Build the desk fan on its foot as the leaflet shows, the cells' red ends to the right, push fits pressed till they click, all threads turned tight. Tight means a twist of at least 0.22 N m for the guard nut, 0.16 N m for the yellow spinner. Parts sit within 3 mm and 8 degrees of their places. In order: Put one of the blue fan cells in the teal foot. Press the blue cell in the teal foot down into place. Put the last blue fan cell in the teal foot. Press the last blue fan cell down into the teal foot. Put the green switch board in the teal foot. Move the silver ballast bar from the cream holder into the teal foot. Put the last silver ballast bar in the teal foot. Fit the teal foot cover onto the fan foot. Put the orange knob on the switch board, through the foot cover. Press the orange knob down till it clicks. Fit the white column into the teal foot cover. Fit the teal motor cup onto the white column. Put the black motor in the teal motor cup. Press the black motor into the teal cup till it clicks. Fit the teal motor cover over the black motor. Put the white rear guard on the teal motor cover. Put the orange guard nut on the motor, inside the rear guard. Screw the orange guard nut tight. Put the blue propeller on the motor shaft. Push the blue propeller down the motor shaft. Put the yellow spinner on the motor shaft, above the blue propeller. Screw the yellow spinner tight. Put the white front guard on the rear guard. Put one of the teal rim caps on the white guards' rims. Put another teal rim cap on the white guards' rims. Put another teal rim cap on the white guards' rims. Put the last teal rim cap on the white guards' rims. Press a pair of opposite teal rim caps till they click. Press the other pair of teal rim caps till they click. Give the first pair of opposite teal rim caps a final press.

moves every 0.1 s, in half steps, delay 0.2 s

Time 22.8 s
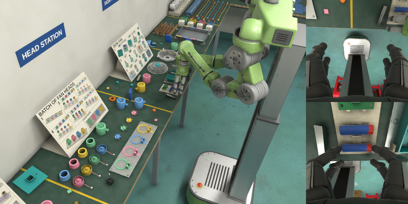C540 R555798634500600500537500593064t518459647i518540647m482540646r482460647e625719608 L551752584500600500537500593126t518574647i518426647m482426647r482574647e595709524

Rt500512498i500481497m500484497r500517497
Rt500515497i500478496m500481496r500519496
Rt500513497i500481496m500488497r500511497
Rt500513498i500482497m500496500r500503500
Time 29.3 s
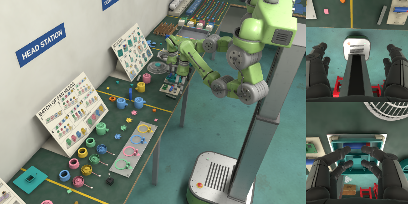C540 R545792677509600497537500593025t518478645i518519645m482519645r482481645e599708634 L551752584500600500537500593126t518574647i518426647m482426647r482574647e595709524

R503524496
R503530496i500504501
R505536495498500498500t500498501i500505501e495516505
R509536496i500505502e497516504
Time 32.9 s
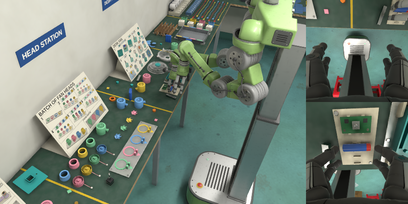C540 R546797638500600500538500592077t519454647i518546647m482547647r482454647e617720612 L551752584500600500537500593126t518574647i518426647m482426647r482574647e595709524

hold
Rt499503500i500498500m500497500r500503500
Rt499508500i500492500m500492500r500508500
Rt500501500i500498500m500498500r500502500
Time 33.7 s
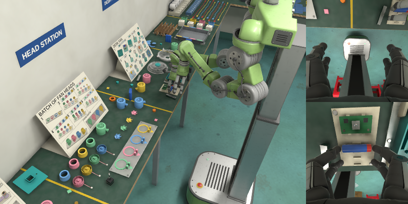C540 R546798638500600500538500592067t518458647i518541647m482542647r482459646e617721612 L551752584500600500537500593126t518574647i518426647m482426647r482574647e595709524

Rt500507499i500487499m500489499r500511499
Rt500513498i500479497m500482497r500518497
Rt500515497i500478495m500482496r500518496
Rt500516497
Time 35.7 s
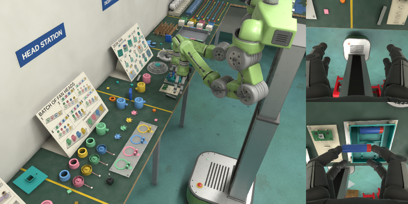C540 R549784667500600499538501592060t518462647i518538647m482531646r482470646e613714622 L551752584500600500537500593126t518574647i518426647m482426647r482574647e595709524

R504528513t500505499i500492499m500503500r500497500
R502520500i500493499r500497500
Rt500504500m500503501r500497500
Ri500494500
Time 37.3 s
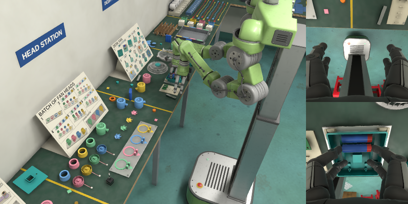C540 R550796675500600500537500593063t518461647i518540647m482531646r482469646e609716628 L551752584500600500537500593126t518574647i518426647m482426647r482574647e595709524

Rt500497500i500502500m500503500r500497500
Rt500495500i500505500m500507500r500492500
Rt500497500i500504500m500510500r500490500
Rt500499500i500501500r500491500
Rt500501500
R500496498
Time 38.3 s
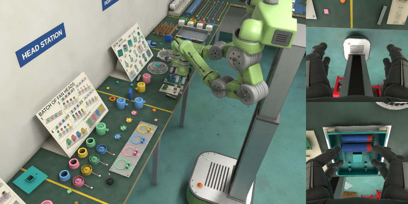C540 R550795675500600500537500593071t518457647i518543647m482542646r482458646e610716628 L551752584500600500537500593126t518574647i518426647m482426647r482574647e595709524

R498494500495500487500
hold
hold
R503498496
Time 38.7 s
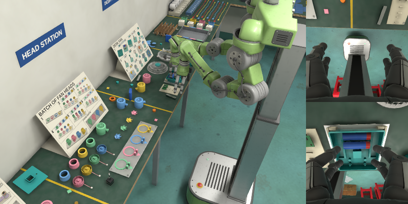C540 R550792675508600497537500593070t518457647i518543647m482542646r482458646e604712631 L551752584500600500537500593126t518574647i518426647m482426647r482574647e595709524

hold
hold
Rt500506500i500495500m500494501r500506501
Rt500511500i500489500m500489501r500512501
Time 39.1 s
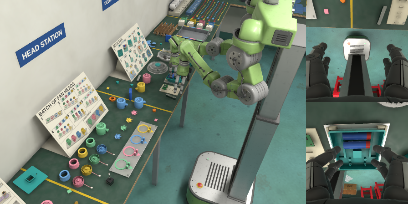C540 R550792675509600496538500593070t518457647i518543647m482542646r482458646e604712631 L551752584500600500537500593126t518574647i518426647m482426647r482574647e595709524

Rt500512500i500488500m500488500r500512500
Rt500512500i500488500m500488500r500512500
Rt500505499i500492498m500492498r500508498
Rt500519494i500473491m500473491r500527491
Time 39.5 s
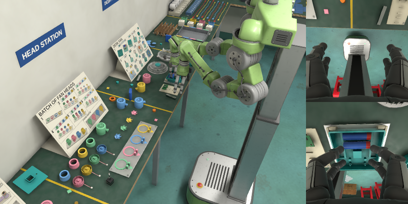C540 R550792675509599496538500593052t518466647i518535647m482533647r482467647e604712631 L551752584500600500537500593126t518574647i518426647m482426647r482574647e595709524

Rt500502500i500497500m500499500r500502500
Rt500511497i500486496m500486496r500514496
R502502498t500493503i500510504m500511504r500489504
R502508498
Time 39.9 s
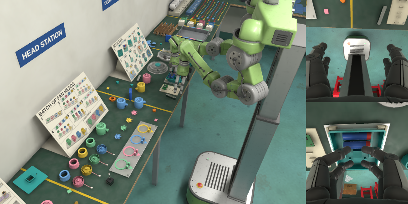C540 R550792675509600496538500593018t518481644i518516643m482515643r482485642e604712631 L551752584500600500537500593126t518574647i518426647m482426647r482574647e595709524

R500514498r500489503
R501520496t500496501i500506501m500505501
R503526496i500505501
R505532497t500496501i500505501
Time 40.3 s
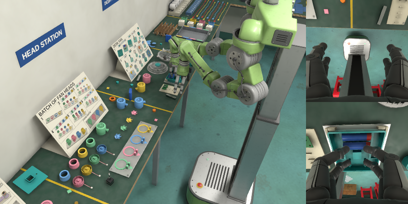C540 R550793675509600496538500593030t518476646i518522646m482524646r482476646e604712632 L551752584500600500537500593126t518574647i518426647m482426647r482574647e595709524

R507536495i500506502
R509536496t501495502
R511528496t501488502i500513503m500506500r500494500
R511516496t501485502i500516503m500507500r500493500
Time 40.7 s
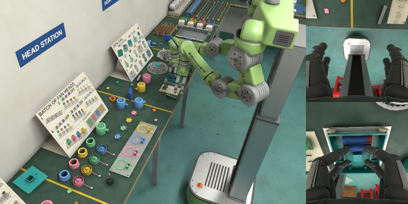C540 R549794675507600497538500593031t518476645i518523645m482526646r482474646e603713632 L552751583500600500537500593126t518574647i518426647m482426647r482574647e595709524

R509502496t501483502i500518503
R507488495t501485502i500519503
R507482497t500499500i500517503
Rt500506500i500504501m500501500
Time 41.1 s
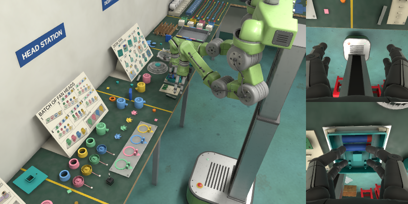C540 R550794675508600496537500593048t519464647i518528645m482531647r482468646e604713632 L551752584500600500537500593126t518574647i518426647m482426647r482574647e595709524

Ri500493499
R501496496t500504500i500491499
Ri500493499
R500490498
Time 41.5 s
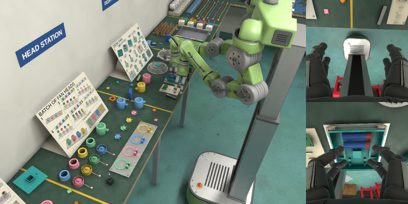C540 R551792675509600496538500593059t519465647i518541648m482533647r482467646e604712631 L551752584500600500537500593126t518574647i518426647m482426647r482574647e595709524

R500474498
R493464482501500504500t500495500i500505500m500506500r500494500
R482468456503500507500t500491500i500509500m500510500r500490500
R473484431504500509500e512506462
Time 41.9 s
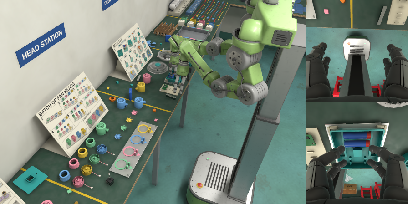C540 R550789675509600496538500593051t519466647i518534647m482533647r482467646e605711631 L551752584500600500537500593126t518574647i518426647m482426647r482574647e595709524

R465498420504502509500e510512459
R462502415502502509500e506514460
R460496414501500506500e499510465
R461492421501500504500e493502472
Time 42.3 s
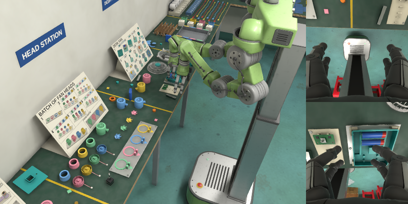C540 R544785662503600499538500593068t519458647i518542647m482542647r482458646e608713623 L551752584500600500537500593126t518574647i518426647m482426647r482574647e595709524

R469498432
R481508451
R492522478
R499522494
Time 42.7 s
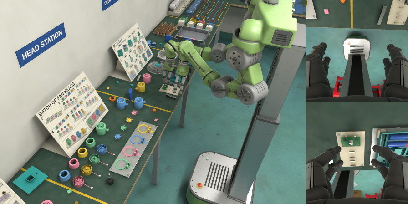C540 R536785645500600500538500592069t519458647i518543647m482542647r482458646e607714616 L551752584500600500537500593126t518574647i518426647m482426647r482574647e595709524

R500510500
hold
R502500498
hold
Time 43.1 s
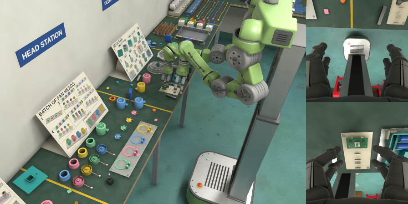C540 R534789642500600500538500592069t519458647i518543647m482542647r482458646e606715616 L551752584500600500537500593126t518574647i518426647m482426647r482574647e595709524

hold
R502524498
R504548499
R504550499
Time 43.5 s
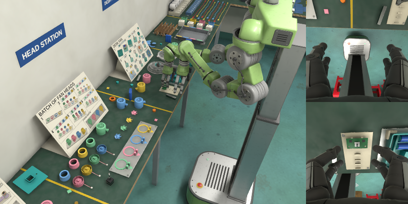C540 R534789642500600500538500592069t519458647i518543647m482542647r482458646e606715616 L551752584500600500537500593126t518574647i518426647m482426647r482574647e595709524

R502538498
R502522498
hold
Rt500505500i500495500m500495500r500505500
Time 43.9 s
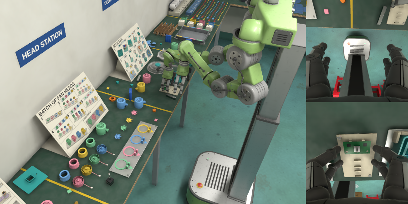C540 R535799642500600500538500592069t519458647i518543647m482542647r482458646e605718616 L551752584500600500537500593126t518574647i518426647m482426647r482574647e595709524

hold
Rt500505500
Rt500505499i500495500m500495500r500505500
Rt500505499i500495500m500495500r500505500
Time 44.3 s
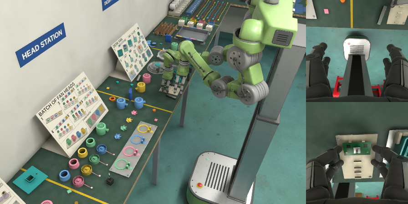C540 R535799642500600500538500592064t519461647i518541646m482541646r482460646e605718616 L551752584500600500537500593126t518574647i518426647m482426647r482574647e595709524

Rt500505500i500495500m500495500r500505500
Rt500499500i500499500m500495500r500505500
Rm500495500r500505500
Rm500495500
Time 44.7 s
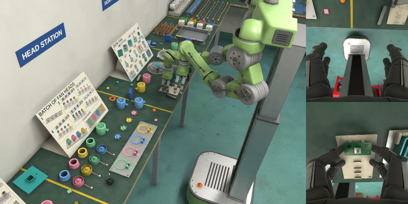C540 R534799642500600500538500592058t519465646i518539646m482538646r482463646e605718616 L551752584500600500537500593126t518574647i518426647m482426647r482574647e595709524

Rm500495500r500505500
Rm500495500
Rr500504500
Rm500495500r500504500
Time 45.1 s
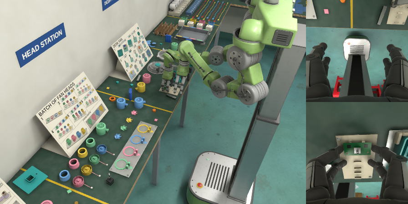C540 R534799642500600500538500592059t519464646i518539646m482533646r482467646e605718616 L551752584500600500537500593126t518574647i518426647m482426647r482574647e595709524

Rr500504500
Rm500496500r500504500
Rm500496500r500504500
Rm500496500r500504500
Rm500496500r500504500
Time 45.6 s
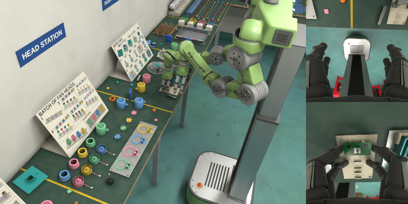C540 R534799642500600500538500592059t519464646i518539646m482529646r482472646e605718616 L551752584500600500537500593126t518574647i518426647m482426647r482574647e595709524

Rm500496500r500504500
Rm500496500r500504500
Rm500496500r500504500
Rm500496500r500504500
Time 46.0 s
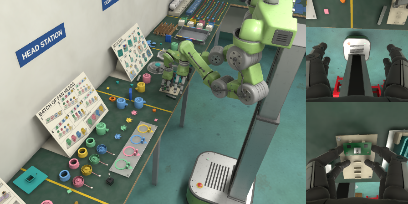C540 R534800642500600500538500592059t519464646i518539646m482525646r482476646e605718616 L551752584500600500537500593126t518574647i518426647m482426647r482574647e595709524

Rm500496500
Rm500496500r500504500
Rm500496500
Rr500504500
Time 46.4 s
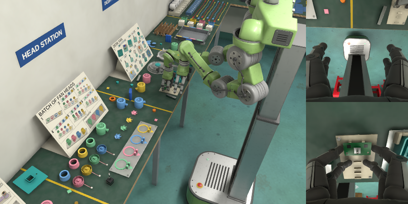C540 R534800642500600500538500592059t519464646i518539646m482521646r482480646e605718616 L551752584500600500537500593126t518574647i518426647m482426647r482574647e595709524

Rm500496500
Rr500503500
Rm500496500r500504500
Rt500503500i500495500m500497499r500503499
Rt500510498i500485498m500488495r500512495
